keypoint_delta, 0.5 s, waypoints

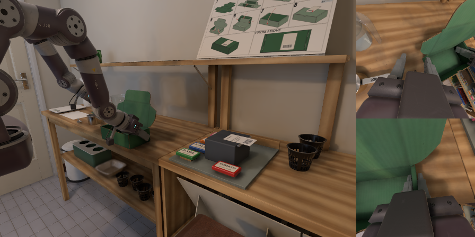R -152 304 815, 50 68 54, 78 -7 -62, 15. L -357 213 996, 72 66 21, 33 -7 -94, 50. Base. Camera 1134, -1 27 96, 100 3 0

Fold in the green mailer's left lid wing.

R498512501507499496500498502 L506506579490490435532497442 B500500500
